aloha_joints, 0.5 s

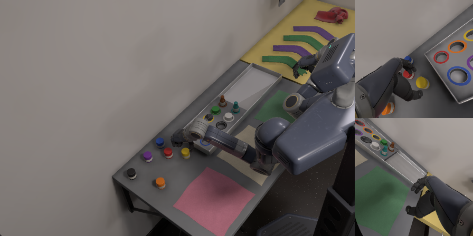R joints -21 57 65 107 -19 -115 -74, 475 -294 980, 0 0 -100, 92 40 0, 46, tips 15 16 124, 24 77 125, 7 77 125, -10 40 66, -22 39 59. L joints -23 30 57 102 -14 -82 -20, 500 351 877, 0 0 -100, -94 -35 0, 58, tips 15 -10 124, 24 -83 125, 6 -83 125, -10 -40 66, -22 -39 60. Torso joints 581. Base. Camera -513 774 2207, 64 -26 -72, -47 -87 -11
[-0.398, 0.519, 0.988, 1.777, -0.247, -1.429, -0.349, 0.60, 0.015, -0.010, 0.124, 0.024, -0.083, 0.125, 0.006, -0.083, 0.125, -0.010, -0.040, 0.066, -0.022, -0.039, 0.060, -0.363, 0.995, 1.137, 1.862, -0.333, -2.013, -1.291, 0.48, 0.015, 0.016, 0.124, 0.024, 0.077, 0.125, 0.007, 0.077, 0.125, -0.010, 0.040, 0.066, -0.022, 0.039, 0.059, 0.581, 0.000, 0.000, 0.000]

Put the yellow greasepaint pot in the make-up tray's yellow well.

[-0.409, 0.496, 0.997, 1.767, -0.232, -1.403, -0.338, 0.61, 0.015, -0.010, 0.124, 0.024, -0.083, 0.125, 0.006, -0.084, 0.125, -0.010, -0.040, 0.066, -0.021, -0.039, 0.059, -0.363, 0.995, 1.137, 1.862, -0.333, -2.013, -1.291, 0.49, 0.015, 0.016, 0.124, 0.024, 0.077, 0.125, 0.007, 0.077, 0.125, -0.010, 0.040, 0.066, -0.021, 0.039, 0.058, 0.581, 0.000, 0.000, 0.000]
